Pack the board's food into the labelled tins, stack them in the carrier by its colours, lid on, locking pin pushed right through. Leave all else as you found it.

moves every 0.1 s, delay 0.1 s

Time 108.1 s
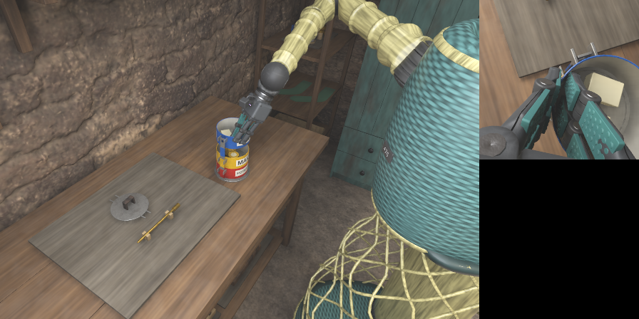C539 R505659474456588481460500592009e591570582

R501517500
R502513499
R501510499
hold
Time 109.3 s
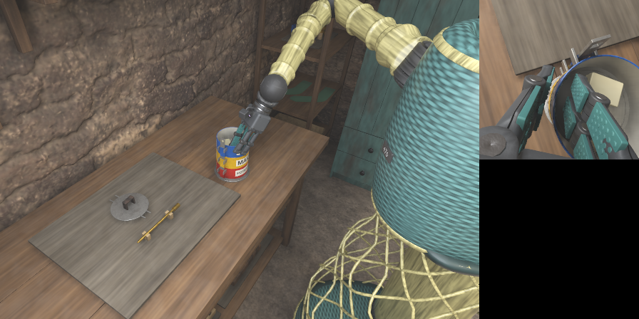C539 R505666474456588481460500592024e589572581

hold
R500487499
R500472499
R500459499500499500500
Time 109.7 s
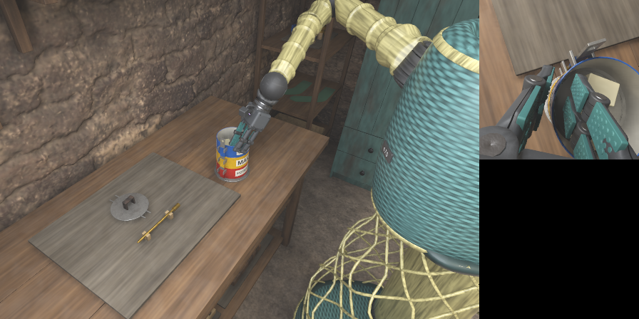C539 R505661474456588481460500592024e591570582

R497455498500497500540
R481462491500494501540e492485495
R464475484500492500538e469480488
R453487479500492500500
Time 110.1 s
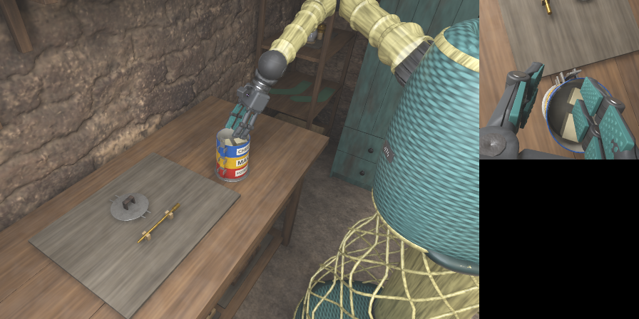C539 R498645471458588477453500588066e588563580

R450495477500493500500
R451497477500492501500
R450498478500489502500
R450499478500489501500
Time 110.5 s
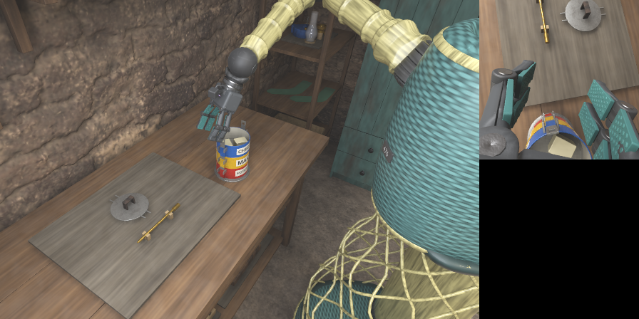C539 R477643461461588472442500581065e568554569

R449500478500490501500e458496474
R449500478499490501500
R450502478499490501500
R450505478500489502500
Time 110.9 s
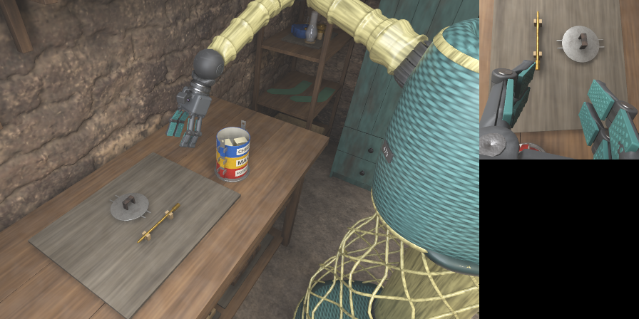C539 R455644451466588465430501571065e550553557

R451511479500489502500
R453517480500489501500
R455524481500490501500
R459531483499492502500
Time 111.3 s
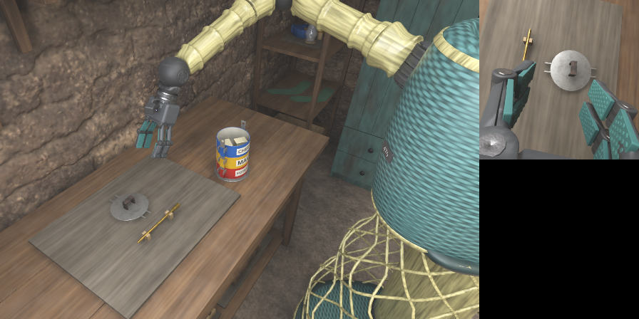C539 R435650441472587460419501558065e533561544

R463536484499493502500
R469539487500493501500
R475539490500494501500
R483532494500495501500
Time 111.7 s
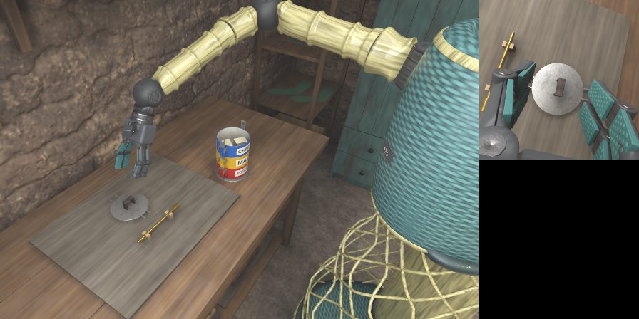C539 R421666435476587456413501549065e522575533

R490523497500497501500
R495512499
hold
hold
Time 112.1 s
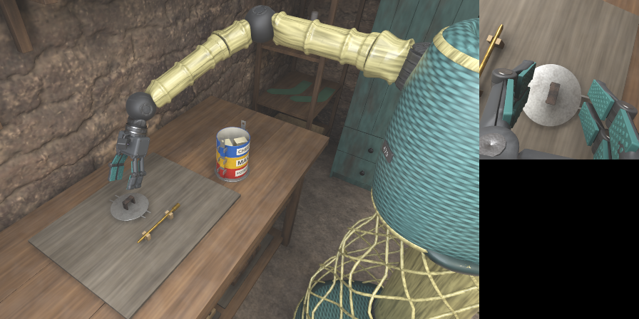C539 R418672434477586455412500547065e520580530

hold
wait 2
R500500501
hold
R501500500
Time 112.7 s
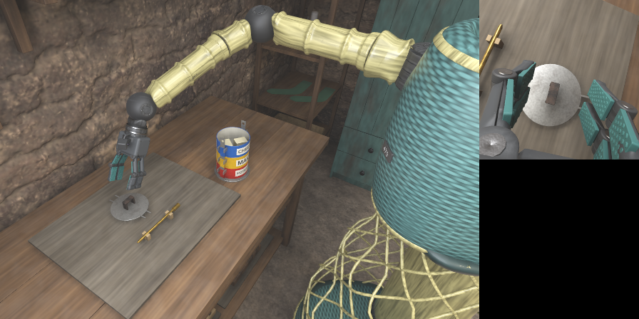C539 R418672434476586456412500547065e520580530

hold
hold
R500510499501499500473
R500521499
R501528499
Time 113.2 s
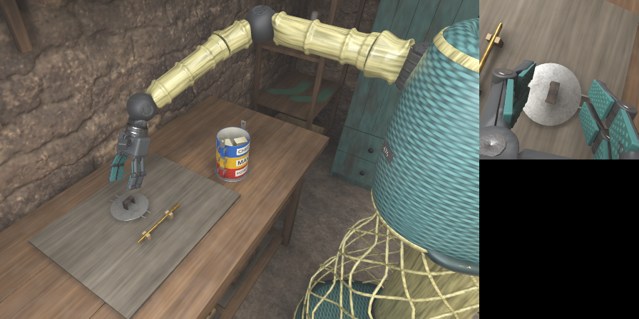C539 R418675434477587456411500546056e519583529

R500528500
R501526500
R501523499
R500518499
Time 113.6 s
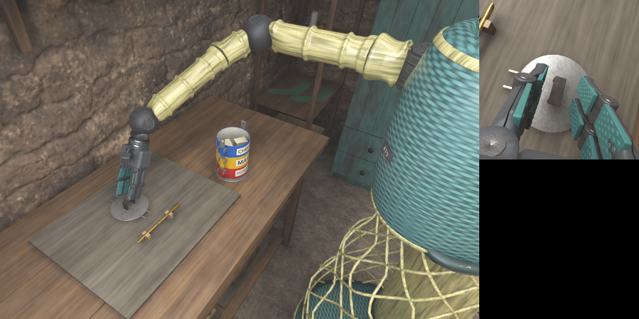C539 R418687434477587456411500546038e518589528

R500514499
R500506500
hold
R500499500500500500470
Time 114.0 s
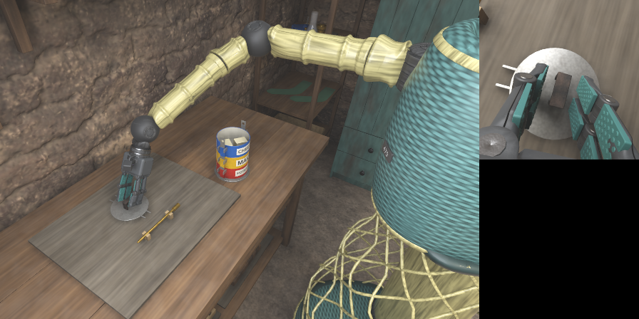C539 R418692434477587456411500546038e518591527

hold
R500500499
hold
hold
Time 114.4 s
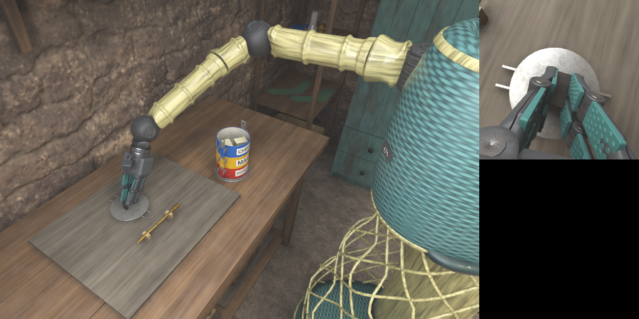C539 R418692434477587456411500546016e518591527

hold
R501487500
R501474500500501500500
R500465499500505500500
R500462499500509500500
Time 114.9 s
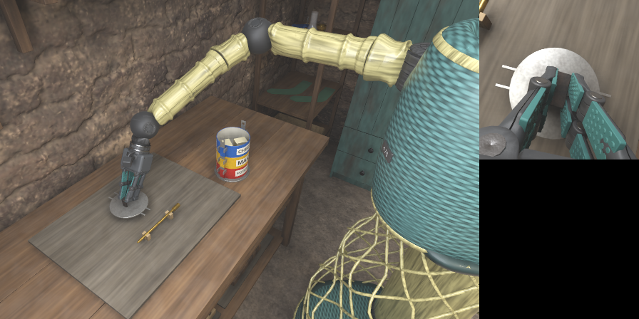C539 R418685434476587456412500548016e519585528

R500455499500513500500
R500451500500516500500
R501450501500518500500
R503453501500518499500
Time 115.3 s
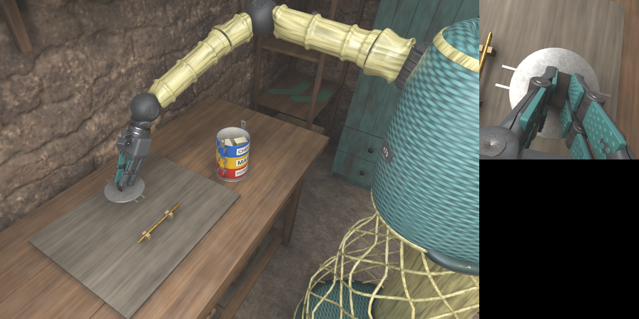C539 R418666434467586462424499565016e521566529

R507455503500517499500
R512457507500517499500
R522461513500517499500
R531467519500516499500
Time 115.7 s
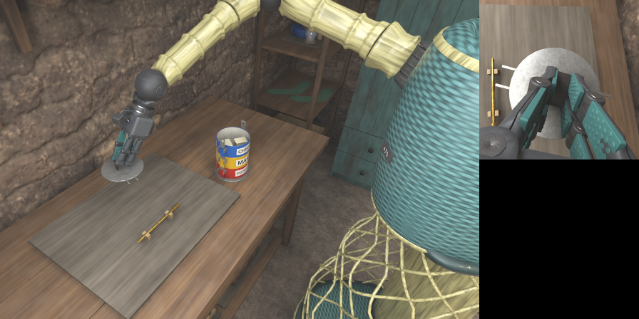C539 R422647437459587472444500583016e527547531

R537478522500515500500
R539487523500514499500
R537493521500515499500e524486519
R534496520500516499500
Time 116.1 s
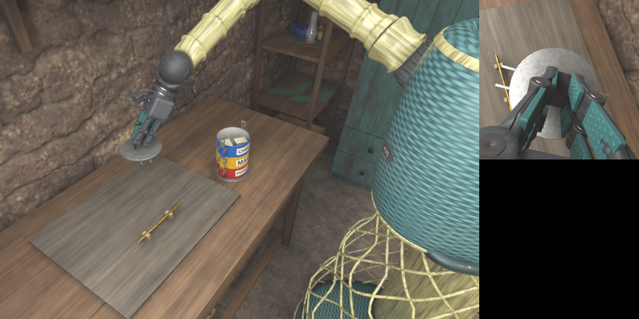C539 R437638447453586482464500593016e539537540

R535499520500518499500
R537500521500518499500
R540499524501518499500
R543500526501518499500
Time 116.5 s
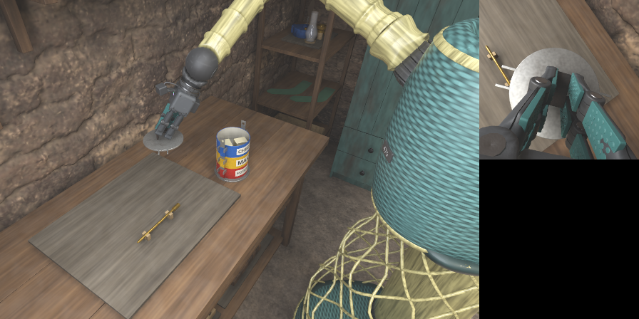C539 R453637456450586494489500599016e548534547

R543501525500518499500
R541502524500518499500
R537503522500519498500
R533503520501519498500
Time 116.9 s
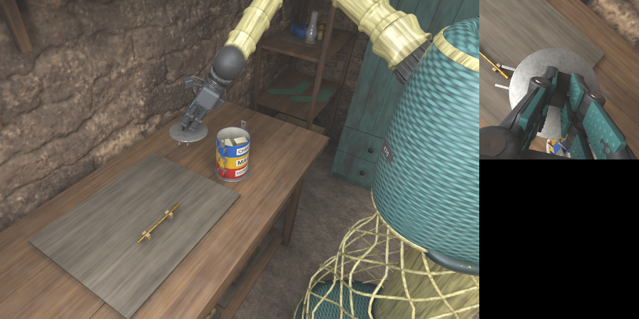C539 R470637468450586508516500599016e558534555

R530504518501518499500
R529504516500516499500e511506510
R530505517500511499500
R531507519501507499500
